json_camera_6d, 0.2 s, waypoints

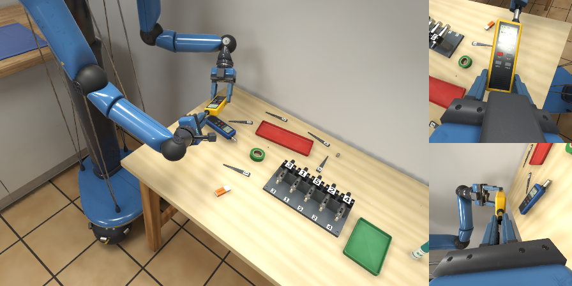R -45 -90 1006, 34 -48 81, 24 88 42, 12. L 26 -180 1141, -12 99 2, -94 -12 32, 55. Base. Camera 855, 11 -69 -71
{"right": {"position": [-0.045, -0.090, 1.006], "rotation": [0.910, -0.052, -0.411, 0.239, 0.876, 0.418], "gripper": 0.012}, "left": {"position": [0.026, -0.180, 1.141], "rotation": [-0.318, -0.016, -0.948, -0.941, -0.120, 0.317], "gripper": 0.055}, "base": [0.000, 0.000, 0.000]}

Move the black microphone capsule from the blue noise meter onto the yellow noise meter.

{"right": {"position": [-0.045, -0.090, 1.006], "rotation": [0.910, -0.052, -0.411, 0.239, 0.877, 0.418], "gripper": 0.024}, "left": {"position": [0.026, -0.181, 1.140], "rotation": [-0.316, -0.022, -0.949, -0.941, -0.117, 0.316], "gripper": 0.045}, "base": [0.000, 0.000, 0.000]}
